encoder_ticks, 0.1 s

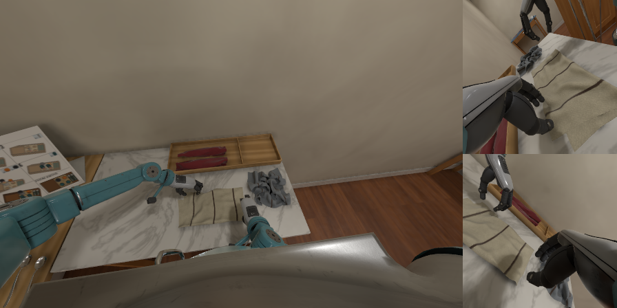R joints -17 18 -48 122 -40 -67 56, 271 -85 939, 18 0 -98, 98 -1 18, 36, tips 15 22 124, 21 72 125, 4 72 125. L joints 48 37 -84 77 97 -39 -65, 401 135 887, 1 -1 -100, -8 100 -1, 41, tips 15 -19 124, 21 -75 125, 4 -75 125. Torso joints 494. Base. Camera 96 -9 1543, 60 -8 -79, -13 -99 0
1855,2254,1504,3434,1591,1283,2690,36,15,22,124,21,72,125,4,72,125,2596,2466,1093,2920,3155,1604,1306,41,15,-19,124,21,-75,125,4,-75,125,494,0,0,2048

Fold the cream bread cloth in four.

1855,2254,1504,3434,1591,1283,2690,36,15,21,124,21,72,125,4,72,125,2594,2425,1111,2846,3197,1555,1204,41,15,-19,124,21,-75,125,4,-75,125,494,0,0,2048
